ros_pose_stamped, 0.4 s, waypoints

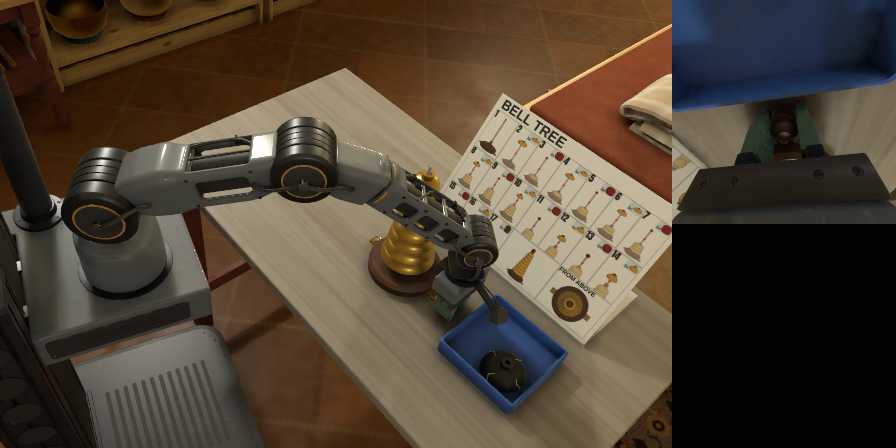R 606 -236 763, 0 1 -100, -95 -32 0, 28. Base. Camera 54 -736 1734, 33 58 -74, 91 -41 8
pose: {position: {x: 0.6060, y: -0.2360, z: 0.7631}, orientation: {x: -0.812, y: 0.584, z: 0.001, w: 0.003}}
gripper: {position: 0.0279}
base: {forward: 0.0000, left: 0.0000, turn_left: 0.000}

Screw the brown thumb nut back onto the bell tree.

pose: {position: {x: 0.6041, y: -0.2243, z: 0.9113}, orientation: {x: -0.866, y: 0.500, z: 0.001, w: 0.003}}
gripper: {position: 0.0188}
